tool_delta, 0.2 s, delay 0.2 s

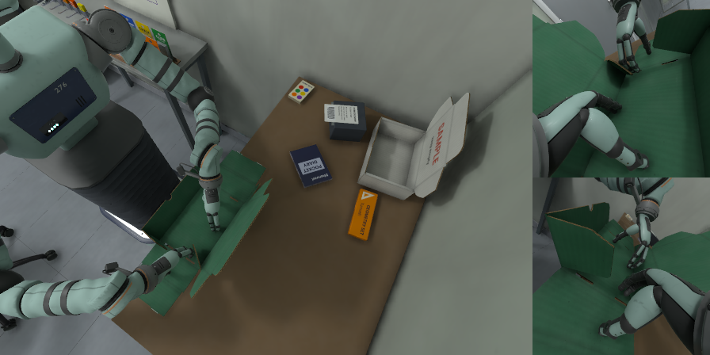R -242 774 101, 6 100 5, 72 -8 69, 60, tips 12 3 105, 18 76 105, 3 75 105. L -159 780 245, -11 99 -7, -27 4 96, 81, tips 13 8 103, 18 -86 105, 3 -89 105. Base. Camera 1574, 1 90 43, 100 -1 0

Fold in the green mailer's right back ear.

R484535504500500500501t500500500i500500500m500501500 L499501509500501500487t501497500i500499499m501503501 B500500500
